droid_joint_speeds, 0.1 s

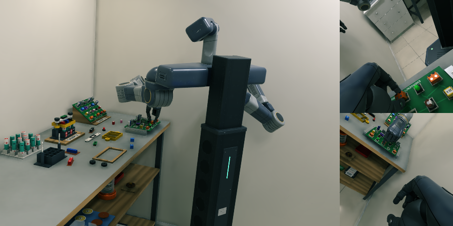R joints 107 61 -54 118 98 -101 -28, 296 -371 162, 0 0 -100, 82 57 0, 11, tips 14 28 124, 15 66 125, 7 43 74, -10 40 66, -21 39 60. L joints -4 81 -77 33 110 -97 -102, 510 -49 55, 0 1 -100, 77 64 0, 3, tips 15 -34 124, 16 -58 126, 7 -45 62, -11 -42 56, -22 -42 51. Torso joints 517. Base. Camera -1182 1041 650, 79 -56 -26, -56 -82 9

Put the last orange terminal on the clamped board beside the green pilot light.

[0.00, 0.00, 0.00, 0.00, 0.00, 0.00, 0.00, 0.88, 0.000, 0.000, 0.000, 0.000, 0.000, 0.000, 0.000, 0.000, 0.000, 0.000, 0.000, 0.000, 0.000, 0.000, 0.000, 0.02, -0.06, 0.03, 0.01, 0.01, 0.07, 0.02, 1.00, 0.000, 0.000, 0.000, 0.000, 0.000, 0.000, 0.000, 0.000, 0.000, 0.000, 0.000, 0.000, 0.000, 0.000, 0.000, 0.000, 0.000, 0.000, 0.00]
